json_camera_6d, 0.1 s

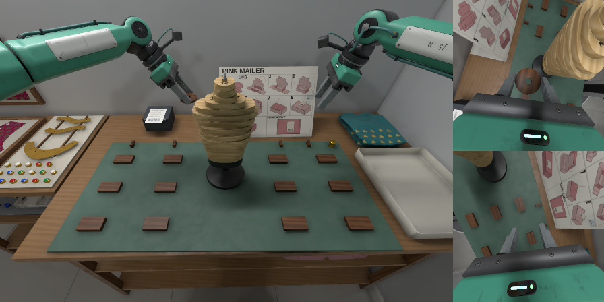R 294 -161 623, -26 60 75, 14 -75 65, 46. L -125 -179 644, 57 59 58, 7 66 -74, 55. Base. Head 0 44. Camera 1397, 0 -72 -70
{"right": {"position": [0.294, -0.161, 0.623], "rotation": [-0.954, -0.275, -0.116, 0.137, -0.751, 0.645], "gripper": 0.046}, "left": {"position": [-0.125, -0.179, 0.644], "rotation": [0.819, -0.464, -0.336, 0.070, 0.664, -0.745], "gripper": 0.055}, "base": [0.000, 0.000, 0.000], "head": [0.003, 0.766]}

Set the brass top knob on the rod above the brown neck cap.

{"right": {"position": [0.332, -0.147, 0.662], "rotation": [-0.975, -0.174, -0.134, 0.045, -0.754, 0.655], "gripper": 0.046}, "left": {"position": [-0.121, -0.201, 0.596], "rotation": [0.819, -0.467, -0.333, 0.070, 0.658, -0.750], "gripper": 0.045}, "base": [0.000, 0.000, 0.000], "head": [0.006, 0.767]}
